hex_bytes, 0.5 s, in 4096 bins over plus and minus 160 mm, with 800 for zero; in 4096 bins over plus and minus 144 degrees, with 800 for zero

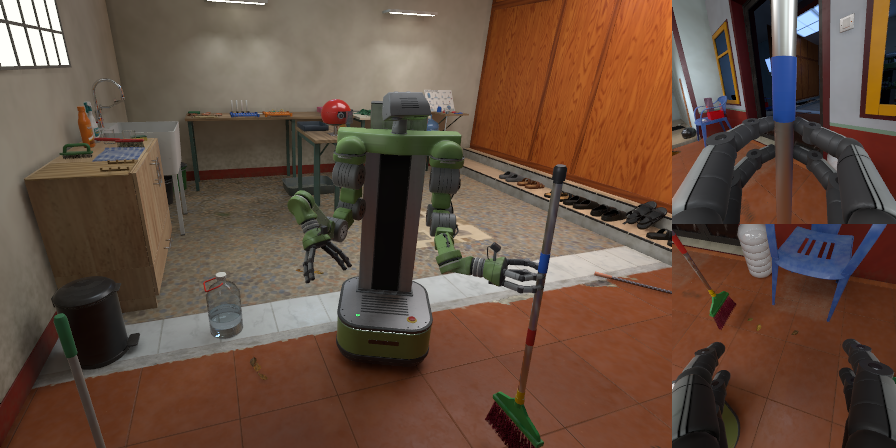R -11 635 1096, 40 74 -54, -81 0 -59, 126, tips 18 -74 147, 18 74 147, -18 74 147, -18 -74 147. L 591 546 928, 85 -9 -51, -50 11 -86, 14, tips 18 15 146, 18 -16 146, -18 -15 146, -18 16 145. Base. Camera 1347, 1 39 92, 100 -2 0

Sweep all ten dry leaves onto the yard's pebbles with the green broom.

800800800800800800000800800800800800800800800800800800800800800800800800800FFA800800800800800800800800800800800800800800800
